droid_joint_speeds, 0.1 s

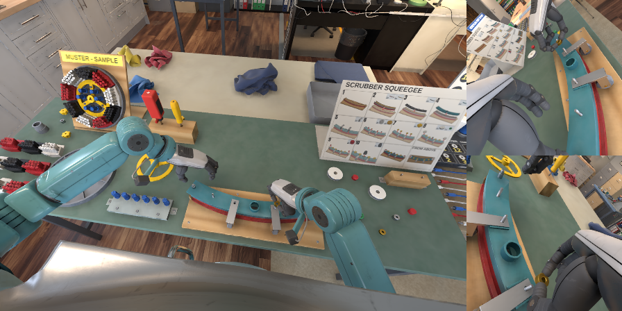R joints -5 12 -25 126 11 -77 -4, 330 -91 98, 0 0 -100, 82 57 0, 4, tips 18 32 106, 18 60 108, 6 43 65. L joints 23 45 -37 117 64 -68 -26, 364 153 143, 0 0 -100, -34 94 0, 62, tips 15 -8 125, 23 -85 126, 7 -85 126. Torso joints 446. Base. Camera 101 10 652, 57 8 -82, 14 -99 0

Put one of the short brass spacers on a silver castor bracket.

[-0.13, 0.07, 0.04, -0.12, 0.07, 0.37, -0.05, 0.99, 0.000, 0.000, 0.000, 0.000, 0.000, 0.000, 0.000, 0.000, 0.000, 0.00, 0.00, 0.00, 0.01, -0.01, 0.00, 0.01, 0.35, 0.000, 0.000, 0.000, 0.000, 0.000, 0.000, 0.000, 0.000, 0.000, 0.000, 0.000, 0.000, 0.00]
